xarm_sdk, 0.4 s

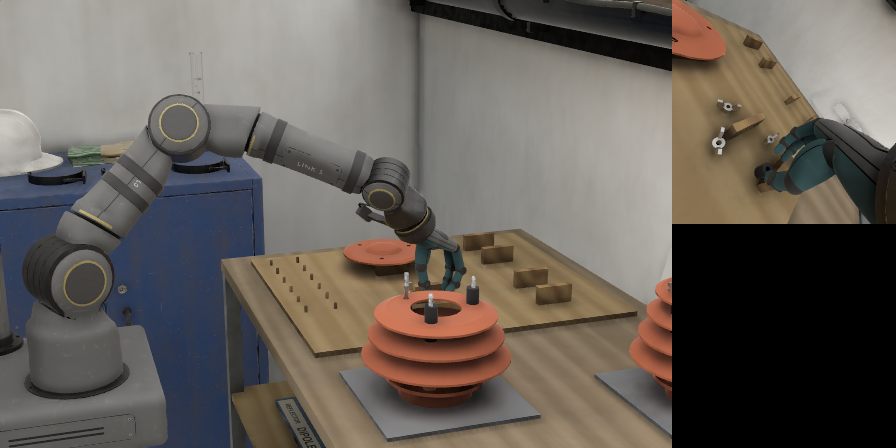R 624 7 57, 0 0 -100, 97 24 0, 23, tips 13 22 104, 20 58 105, 6 57 105. Base. Camera 40 -1457 628, 26 92 -28, 96 -28 -1
arm.set_servo_cartesian([624.3, 7.0, 57.5, 180.0, -0.2, 104.1])
arm.set_gripper_position(242)
arm.move_thumb(13.0, 21.9, 104.2)
arm.move_index(20.2, 57.8, 104.8)
arm.move_middle(5.6, 57.1, 104.9)
base.move(0.0, 0.0, 0.0)

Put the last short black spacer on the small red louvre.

arm.set_servo_cartesian([623.8, 7.5, 44.2, 179.9, -0.1, 104.1])
arm.set_gripper_position(194)
arm.move_thumb(13.0, 22.1, 104.8)
arm.move_index(20.5, 56.6, 105.9)
arm.move_middle(5.6, 56.7, 105.5)
